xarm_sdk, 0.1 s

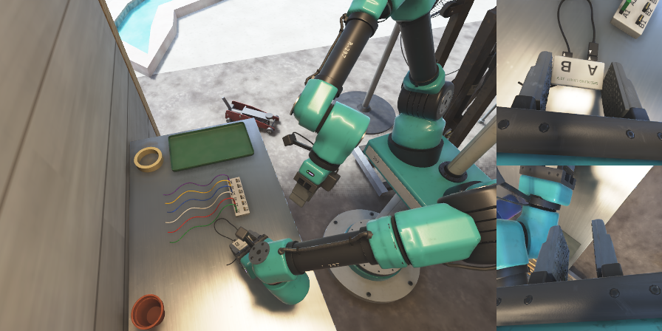R 603 10 211, 46 18 -87, -76 -43 -49, 28. L 755 11 43, 26 -78 -57, -95 -31 -2, 54. Camera 823 278 774, -19 -57 -80, -94 34 -2
right.set_servo_cartesian([603.0, 9.7, 210.8, -150.7, -3.6, -62.7])
right.set_gripper_position(252)
left.set_servo_cartesian([754.6, 11.1, 42.6, -178.5, -55.0, -73.1])
left.set_gripper_position(487)

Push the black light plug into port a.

right.set_servo_cartesian([602.9, 9.7, 210.9, -150.7, -3.6, -62.7])
left.set_servo_cartesian([757.3, 7.9, 27.6, -179.2, -55.3, -72.6])
left.set_gripper_position(397)
